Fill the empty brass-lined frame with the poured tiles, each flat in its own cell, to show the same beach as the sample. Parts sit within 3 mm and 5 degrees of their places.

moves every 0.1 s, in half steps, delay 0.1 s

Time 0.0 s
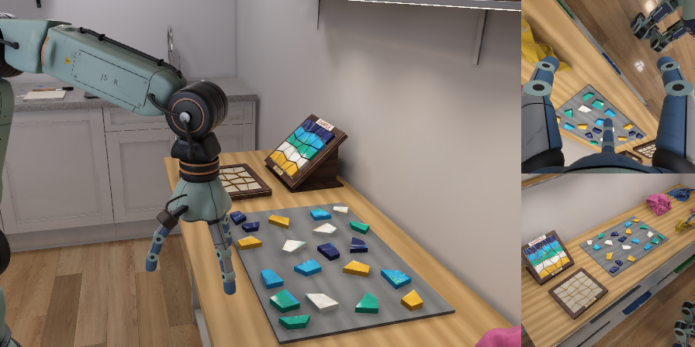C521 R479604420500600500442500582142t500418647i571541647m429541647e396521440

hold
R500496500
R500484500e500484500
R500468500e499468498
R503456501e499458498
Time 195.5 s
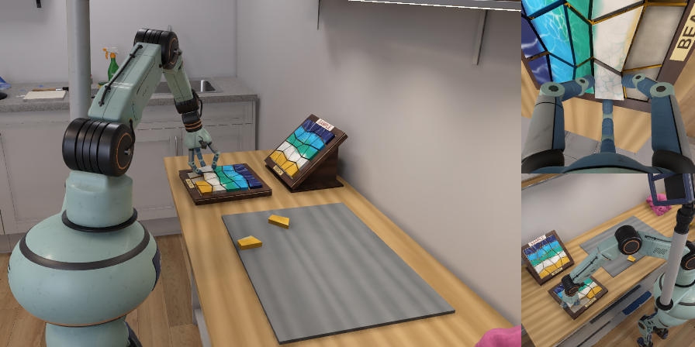C521 R452652660521597508403520513043t500469647i526516646m476513646e431539585

Rt500499500
Ri501500500m498502500
Rt500499501i501500501
hold
Rt500499500m499501500
hold
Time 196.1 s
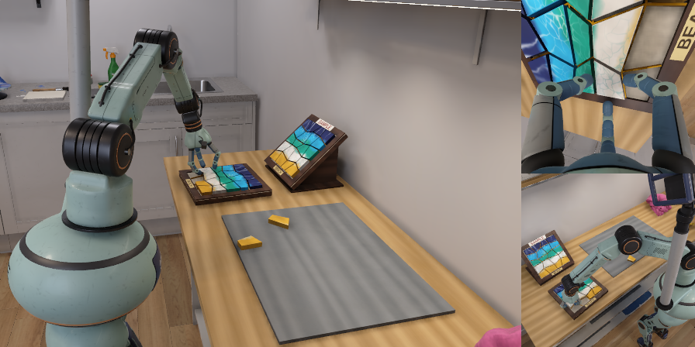C521 R452652660521597508403520513051t500466646i529516646m471516646e431539585

Ri501500500
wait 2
R500486500
R501472497
R504464485500504500500
R509466472501508502500
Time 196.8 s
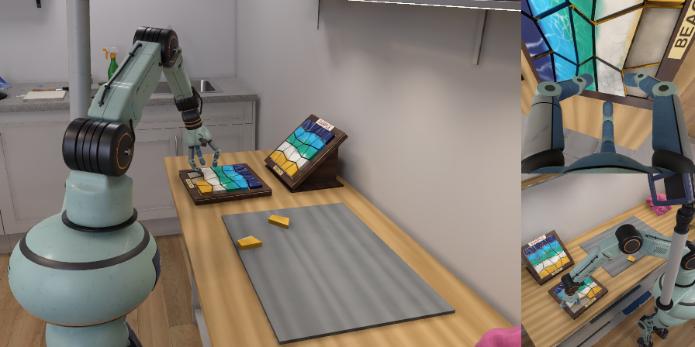C521 R452649660522597508403520513051t500466646i530516646m471516646e431537584

R518478452502516504500
R526492431502524505500
R533498413503528507500
R535498403504532509500
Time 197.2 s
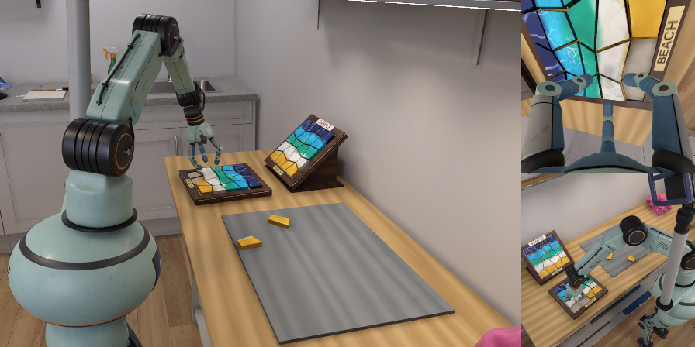C521 R456644650520598508405518525051t500466646i530516646m471516646e433528578

R536500400501534508500
R537500398501534508500
R538500399501532508500
R537500398501534508500
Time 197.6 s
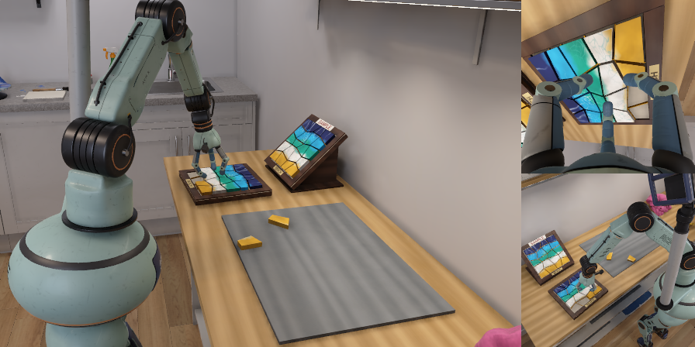C521 R463644628516599506413511548051t500466646i530516646m471516646e439518567

R537500398501534506500
R536500400501534506500
R536500400501534506500
R537500398501534506500
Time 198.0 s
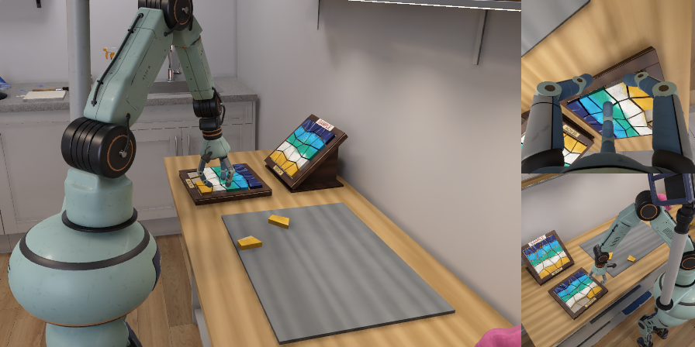C521 R471644605512599505428505569051t500466646i530516646m471516646e444511555

R537500398499534507500
R538500399499534507500
R536500400499534507500
R536500400498534505500
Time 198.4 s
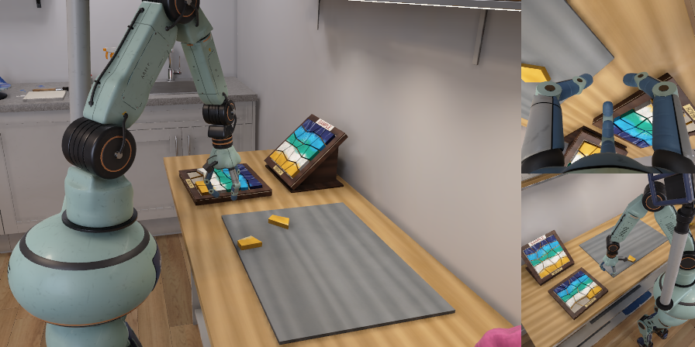C521 R479644583508600503448501586051t500466646i530516646m471516646e450506544

R537500398498534505500
R537500398498532505500
R538506399498534505500
R537512402498534505500
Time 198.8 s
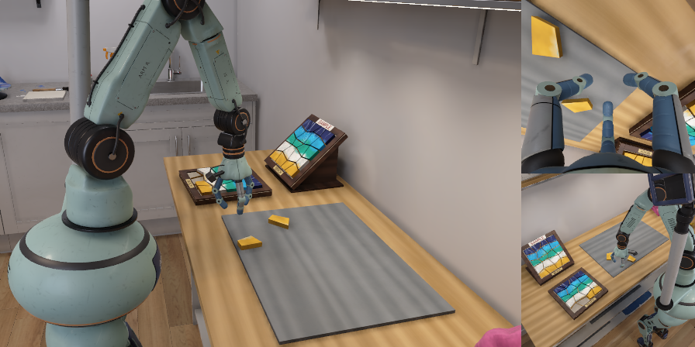C521 R486644560504600502472499596051t500466646i530516646m471516646e454503533

R533518413497530503500
R527522424497524503500
R519522445497518503500
R515516465496512502500
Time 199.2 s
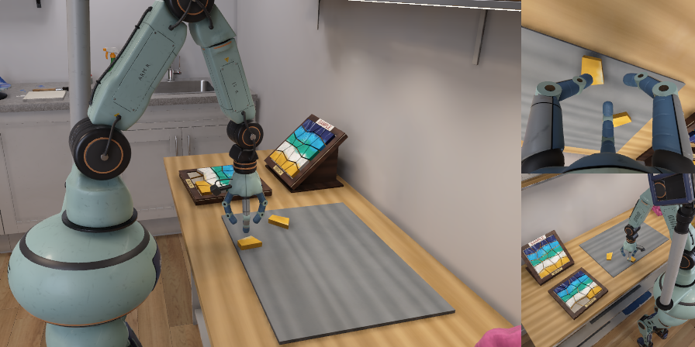C521 R493648540500600501494499600051t500466646i530516646m471516646e461505525

R509510481497506499500
R503504492
hold
R500500500500500500500
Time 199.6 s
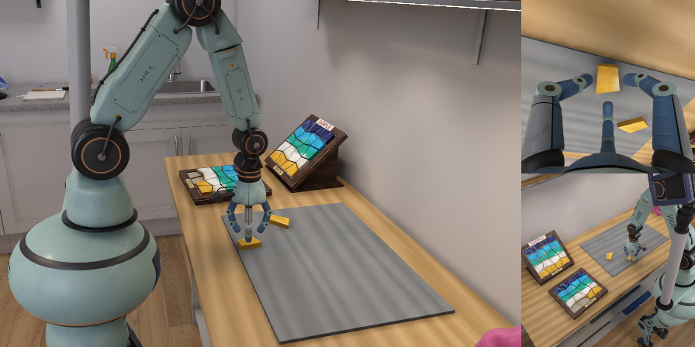C521 R495650535500600500500500600051t500466646i530516646m471516646e465506523

hold
hold
R501510502
R503520501498502501500
